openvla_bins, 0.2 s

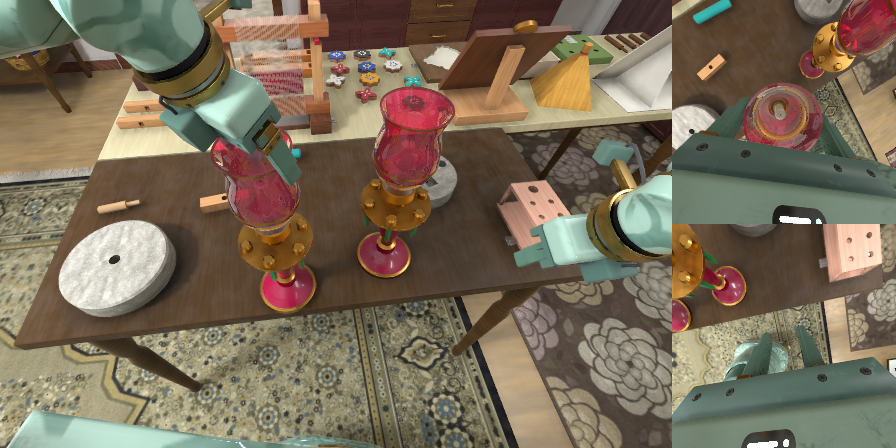R 278 44 443, -4 30 95, 99 -11 8, 36. L -91 -81 382, 21 34 91, 80 48 -36, 90. Base. Camera 600, 0 -60 -80

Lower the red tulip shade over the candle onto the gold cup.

128 128 128 128 128 128 84 128 128 128 128 128 128 255 128 128 128
